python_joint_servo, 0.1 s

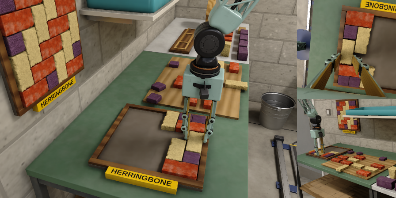R joints -10 33 117 0 30 97, 684 118 51, 0 0 -100, 100 5 0, 51. Torso joints 29. Base. Camera 621 846 622, 27 -81 -52, -95 -32 1
arm.servo_j([-0.178, 0.580, 2.044, 0.001, 0.521, 1.694])
arm.gripper.move(0.051)
torso.move(0.029)
base.move(0.000, 0.000, 0.000)

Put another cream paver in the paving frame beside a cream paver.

arm.gripper.move(0.061)
